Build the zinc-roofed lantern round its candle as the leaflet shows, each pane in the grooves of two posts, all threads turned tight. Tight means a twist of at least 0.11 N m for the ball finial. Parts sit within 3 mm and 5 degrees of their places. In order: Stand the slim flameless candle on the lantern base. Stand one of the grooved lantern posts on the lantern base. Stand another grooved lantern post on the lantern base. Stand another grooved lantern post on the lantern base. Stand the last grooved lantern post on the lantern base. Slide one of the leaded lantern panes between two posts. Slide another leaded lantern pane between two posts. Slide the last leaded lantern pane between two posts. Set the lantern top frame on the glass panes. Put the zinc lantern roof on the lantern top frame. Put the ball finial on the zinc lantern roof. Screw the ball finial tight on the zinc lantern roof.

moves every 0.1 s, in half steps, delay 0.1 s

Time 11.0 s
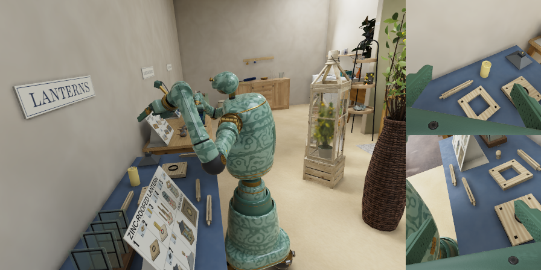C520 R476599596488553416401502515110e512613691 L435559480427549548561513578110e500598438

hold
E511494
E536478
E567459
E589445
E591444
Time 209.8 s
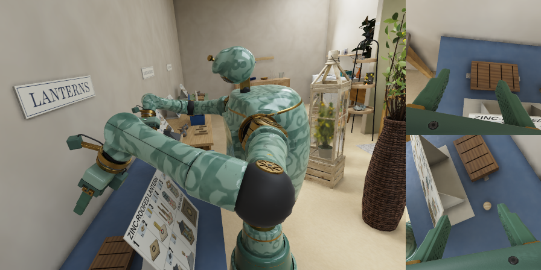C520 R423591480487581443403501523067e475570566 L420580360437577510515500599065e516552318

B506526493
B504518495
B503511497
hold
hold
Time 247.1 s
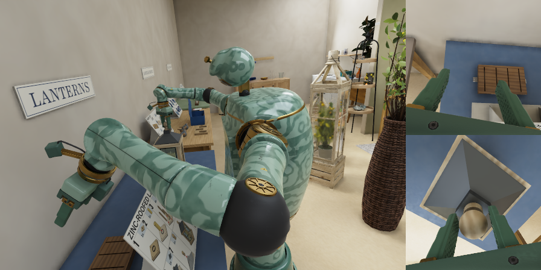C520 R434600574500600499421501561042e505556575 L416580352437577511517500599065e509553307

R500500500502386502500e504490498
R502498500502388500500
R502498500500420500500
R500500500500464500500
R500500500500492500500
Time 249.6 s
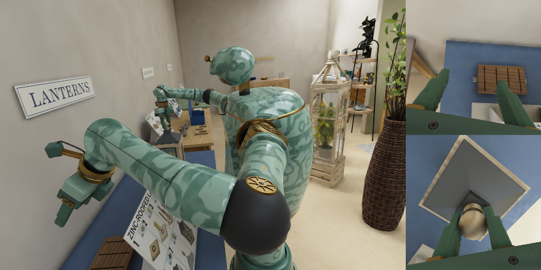C520 R434600574501600500573500568032e504558575 L416580352437577511517500599065e509552307

R500500500496614502500
R500500500496614502500
R500500500498614502500
R500500500500614502500
R500500502500614502500
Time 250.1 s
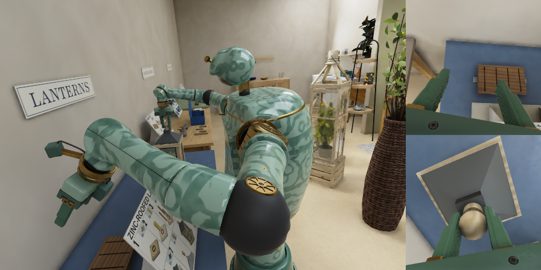C520 R433600574500600499596500472032e504559575 L416580352437577511517500599065e509553307

R500500502500612500500
R500502502500614500500
R502502500500614500500
R502500500500614500500
R502500500500612500500
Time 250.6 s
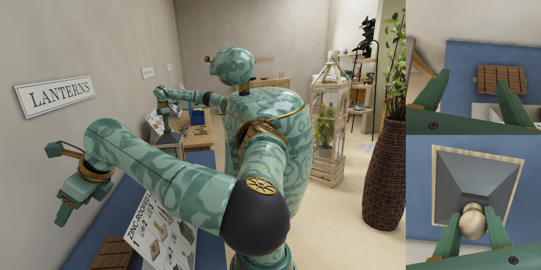C520 R433600574500600499526499403032e504561575 L416580352437577511517500599065e509553307

R500500500500612500500
R500500500500582500500
R502500500500540500500
hold
hold
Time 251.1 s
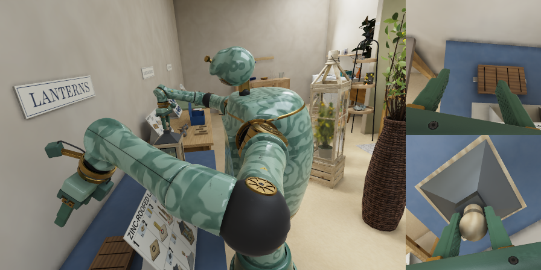C520 R433600574500600499460499408032e503563575 L416580352437577511517500599065e509553307

R502500500500502500528
hold
hold
R500498500
hold
R500482500
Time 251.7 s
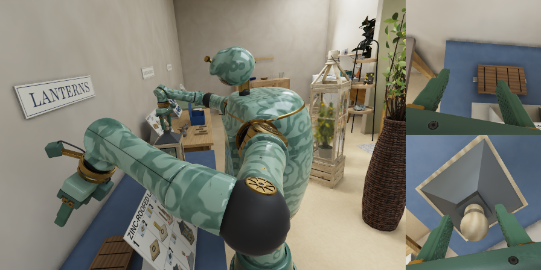C520 R434600574500600499460499409060e504563575 L416580352437577511517500599065e509553307

R500460500
R502434500
R502414498e489452493 Le502500500
R502416498e489446491 Le500502500
R502434500e491456491
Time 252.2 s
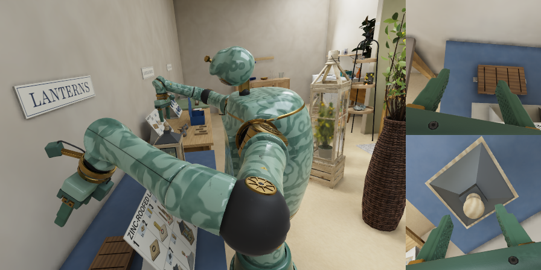C520 R433585574499600499460499409060e502557574 L416580353437577511517500599065e509552307

R502464502e497472494
Re498488498
R500498500
hold
hold
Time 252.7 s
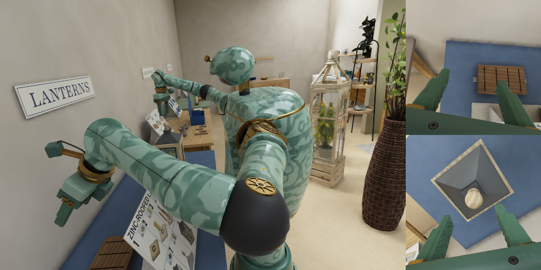C520 R433579574500600499460499409060e500551573 L416580353437577511517500599065e509553307

hold
hold
hold
hold
hold
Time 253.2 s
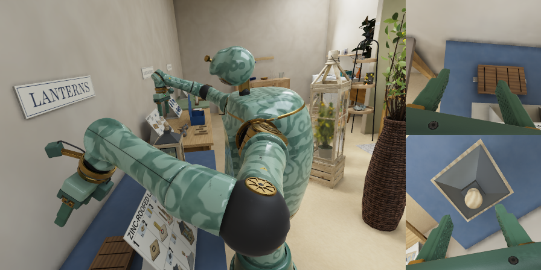C520 R433579574500600499460499409060e500551573 L416580352437577511517500599065e509553307

hold
hold
hold
hold
hold
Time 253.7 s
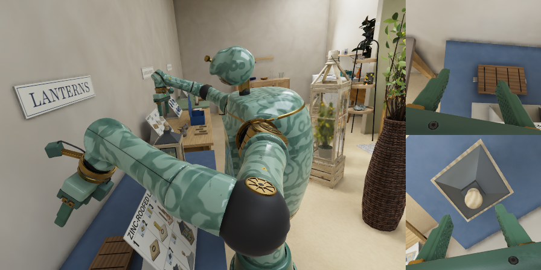C520 R433579574500600499460499409060e500551573 L416580352437577511517500599065e509553307

done
